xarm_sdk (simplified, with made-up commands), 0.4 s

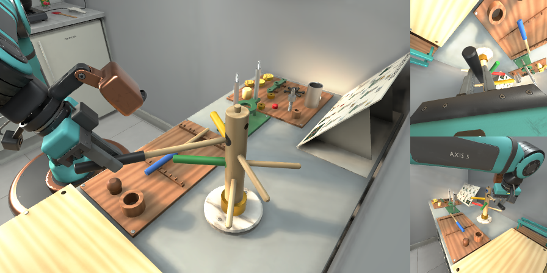R 799 -30 253, 21 48 -85, -92 39 0, 18. Camera 1182 -144 580, -60 52 -61, 67 74 -2
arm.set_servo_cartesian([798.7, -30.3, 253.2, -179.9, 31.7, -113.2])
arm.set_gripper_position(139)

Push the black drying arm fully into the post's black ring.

arm.set_servo_cartesian([798.6, -28.8, 251.9, -179.9, 31.7, -113.0])
arm.set_gripper_position(2)
